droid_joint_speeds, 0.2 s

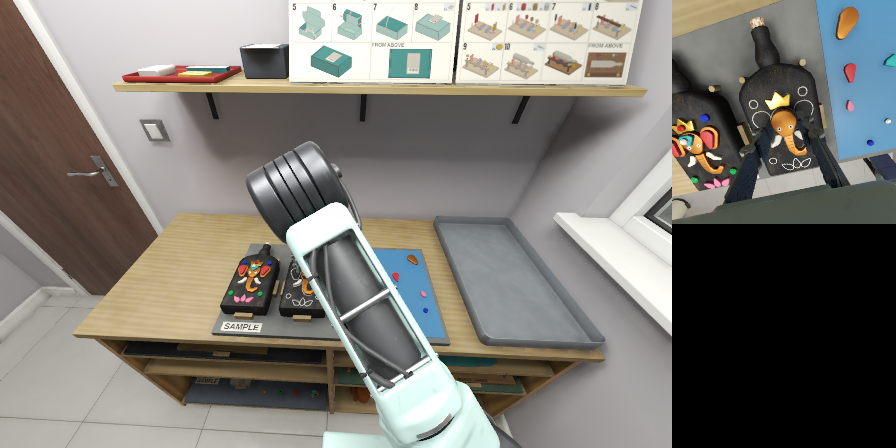R joints -45 48 -27 85 26 53 9, 533 262 110, -1 1 -100, 0 -100 -1, 42. Torso joints 386. Base. Camera 5 139 733, 77 4 -64, 5 -100 0

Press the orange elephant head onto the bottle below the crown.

[0.03, 0.03, 0.04, -0.02, -0.02, -0.02, -0.12, 0.74, 0.000, 0.000, 0.000, 0.00]
